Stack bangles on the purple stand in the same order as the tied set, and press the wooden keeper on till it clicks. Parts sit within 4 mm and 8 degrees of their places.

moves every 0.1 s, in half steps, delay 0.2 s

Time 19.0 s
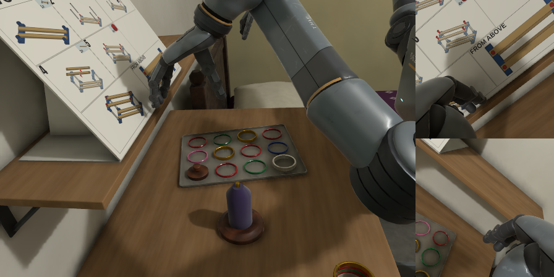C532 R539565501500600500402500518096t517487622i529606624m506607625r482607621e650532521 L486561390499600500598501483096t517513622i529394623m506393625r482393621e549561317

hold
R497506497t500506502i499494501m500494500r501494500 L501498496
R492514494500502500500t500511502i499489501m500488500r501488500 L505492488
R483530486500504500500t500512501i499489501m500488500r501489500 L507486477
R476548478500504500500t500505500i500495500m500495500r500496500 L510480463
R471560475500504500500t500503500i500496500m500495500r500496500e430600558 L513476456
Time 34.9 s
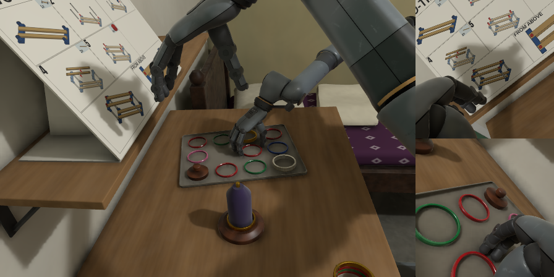C532 R521650471499600500406499466067t516503623i527585624m506587624r484585621e618593531 L494546364499600500598501483096t517513622i529394623m506393625r482393621e561556303

Ri500498500
Rt501504500i500497500m500501500r500498500
R500502500
R500498500
R500486500
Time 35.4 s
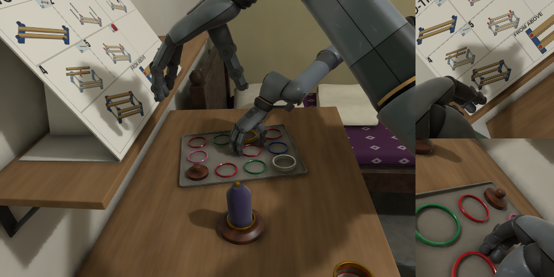C532 R522650471499600499406499466066t516504623i527585624m506587624r484581621e619593531 L494546364499600500598501483096t517513622i529394623m506393625r482393621e561556303

R499470498
R499450490
R497438476
R491438450
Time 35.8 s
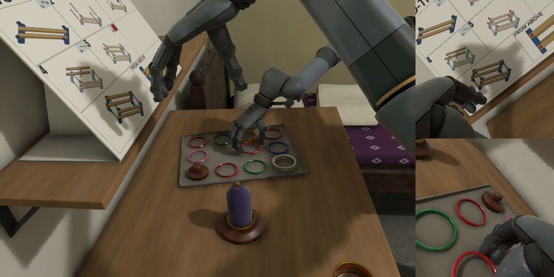C532 R521644470500600499406499466066t517504623i527585624m506588624r484580621e618590531 L493546364499600500598501483096t517513622i529394623m506393625r482393621e561556303

R486446427e442508481
R483450413e428514470
R482454409502498499500e421514462
R482456409
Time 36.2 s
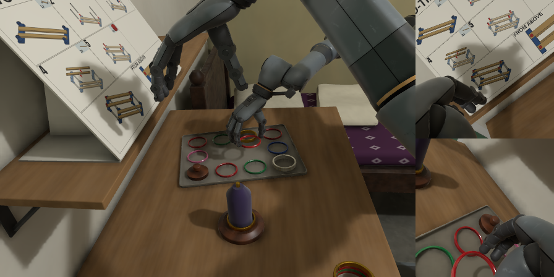C532 R518632456500600499406499466066t517504623i527585624m506588624r484580621e606591528 L493546364499600500598501483096t517513622i529394623m506393625r482393621e561556303

R481456407
R482456409
R484456409498498501500
R484460409
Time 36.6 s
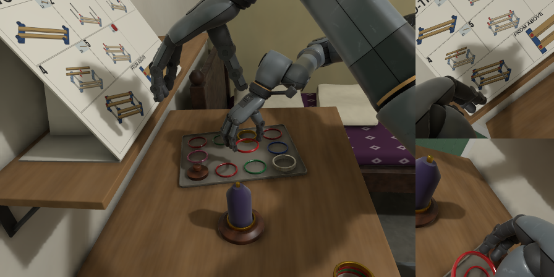C532 R514622436500600500406500466066t517504623i527585624m506588624r484580621e589593517 L493546364499600500598501483096t517513622i529394623m506393625r482393621e561556303

R483464407501498502500
R480470403
R480478403500498500500
R484486409e452482427
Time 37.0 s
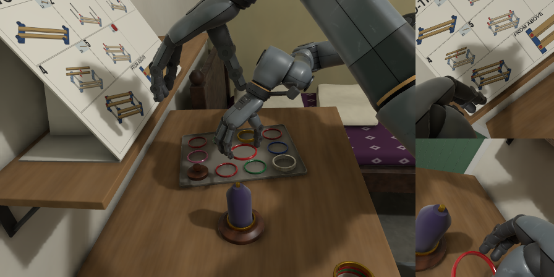C532 R510614415500600500407500464066t517504623i527585624m506588624r484580621e574591502 L493546364499600500598501483096t517513622i529394623m506393625r482393621e561556303

R486492416
R487498433
R490502447498498501500
R493502464
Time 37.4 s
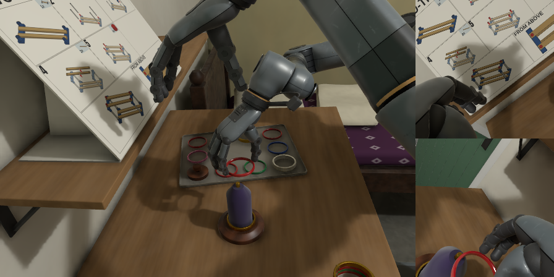C532 R506612397500600500407500464066t517504623i527585624m506588624r484580621e564588486 L493546363499600500598501483096t517513622i529394623m506393625r482393621e561556303

R496502480
R498500492501500502500
hold
hold
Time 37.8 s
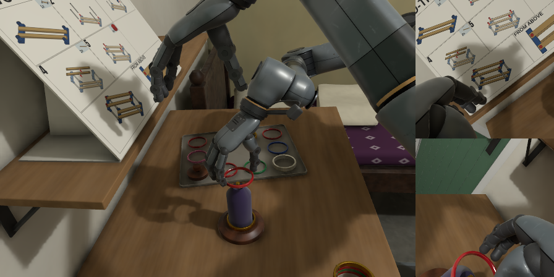C532 R505613391500600500407500463066t517504623i527585624m506588624r484580621e563588482 L493546364499600500598501483096t517513622i529394623m506393625r482393621e561556303

hold
R500508500
R500518500
R501534497
R499546498
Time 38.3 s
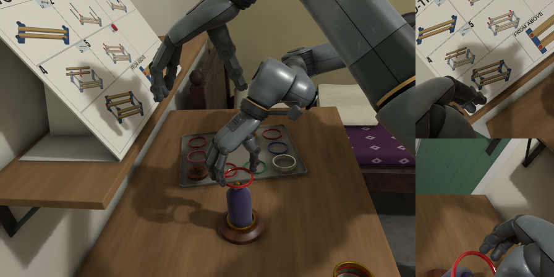C532 R504614391500600500407500463066t517504623i527585624m506588624r484580621e563589482 L493546364499600500598501483096t517513622i529394623m506393625r482393621e561556303

R500556500
R501560502
R502560499
R500550500e507516502
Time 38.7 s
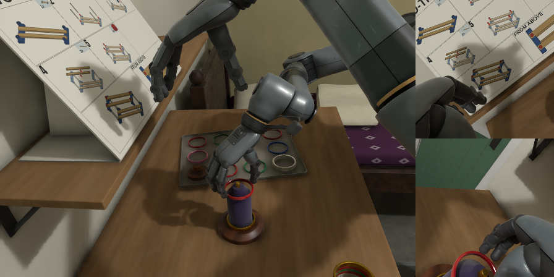C532 R504625391500600500407500463066t517504623i527585624m506588624r484580621e565594482 L493546364499600500598501483096t517513622i529394623m506393625r482393621e561556303

R500540500
R501532502
R500522500
R500512500
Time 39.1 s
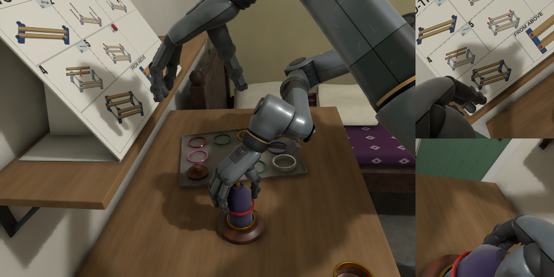C532 R504635391500600500407500463066t517504623i527585624m506588624r484580621e567598482 L493546364499600500598501483096t517513622i529394623m506393625r482393621e561556303

hold
hold
R500500500
hold
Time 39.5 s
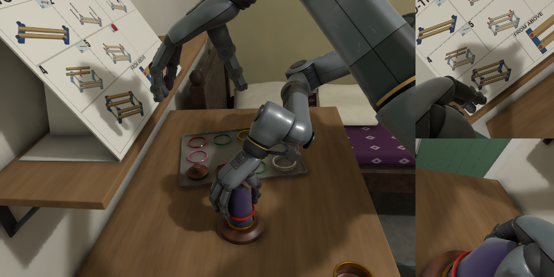C532 R504638391500600500407500463066t517504623i527585624m506588624r484580621e567598482 L493546364499600500598501483096t517513622i529394623m506393625r482393621e561556303

Rt500502500i500498500
R500498500t500501500i500499500
R502496499t500499500i500501500r500501500
Rt500499500m500502500r500502500
R500494500t500498500i500502500m500503500r500503500
R500486500t500497500i500503500m500503500r500503500
R501472502i500505500m500503500r499507500
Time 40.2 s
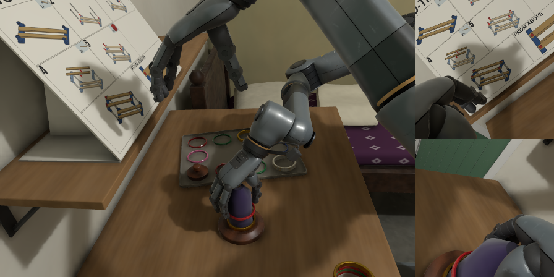C532 R504637391500600500407500463069t517503623i527587624m506589624r484582621e567598482 L493546364499600500598501483096t517513622i529394623m506393625r482393621e561556303

R501452502500504500500t500499500m500501500r499508500
R499432503500508500500
R501418504499514498500t500501500
R504414511500520500500e486462494
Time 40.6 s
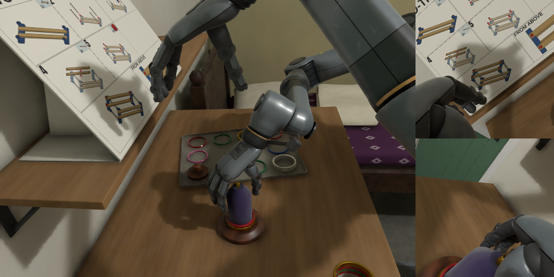C532 R504627391500600500406500466074t517501623i528591624m506591624r484590621e565595482 L493546364499600500598501483096t517513622i529394623m506393625r482393621e561556303

R511432534500524500500e494470514
R517458562500526500500
R524488583502524499500
R527512592502524499500
